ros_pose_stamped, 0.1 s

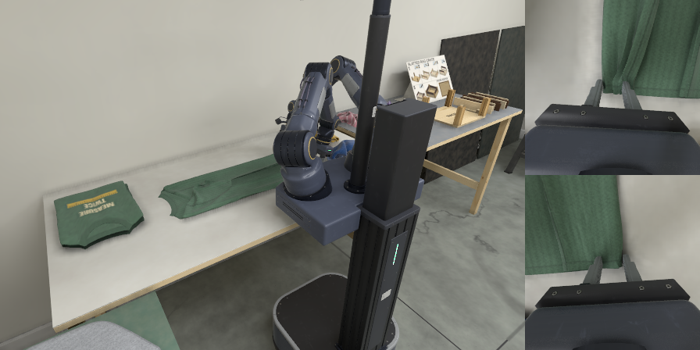R 580 -136 838, -2 31 -95, 100 1 -1, 38. L 350 -139 839, 1 31 -95, 100 1 1, 36. Base. Camera -679 769 1589, 74 -45 -50, -53 -85 -3
right_pose: {position: {x: 0.5800, y: -0.1363, z: 0.8380}, orientation: {x: -0.696, y: -0.701, z: -0.106, w: 0.116}}
right_gripper: {position: 0.0376}
left_pose: {position: {x: 0.3503, y: -0.1393, z: 0.8387}, orientation: {x: -0.695, y: -0.702, z: -0.115, w: 0.106}}
left_gripper: {position: 0.0357}
base: {forward: 0.0000, left: 0.0000, turn_left: 0.000}

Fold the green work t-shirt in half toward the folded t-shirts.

right_pose: {position: {x: 0.5792, y: -0.1363, z: 0.8340}, orientation: {x: -0.696, y: -0.701, z: -0.108, w: 0.113}}
right_gripper: {position: 0.0306}
left_pose: {position: {x: 0.3486, y: -0.1374, z: 0.8336}, orientation: {x: -0.696, y: -0.701, z: -0.108, w: 0.112}}
left_gripper: {position: 0.0296}
base: {forward: 0.0000, left: 0.0002, turn_left: 0.000}
